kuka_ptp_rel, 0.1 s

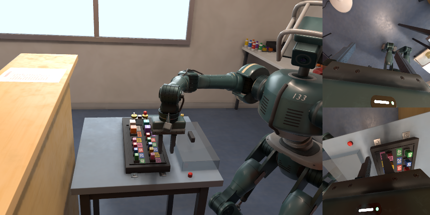R joints 94 17 -82 61 -91 99 -22, 577 -107 89, 0 0 -100, 92 -40 0, 31. L joints -12 126 27 91 126 -100 16, 392 408 261, 0 0 -100, 0 -100 0, 110. Torso joints 252. Base. Camera 1067 557 620, -52 -75 -41, -84 54 6

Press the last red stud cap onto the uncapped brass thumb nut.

R: PTP_REL {A1 -0.36, A2 -0.68, A3 0.07, A4 3.05, A5 0.21, A6 -0.16, A7 3.72}
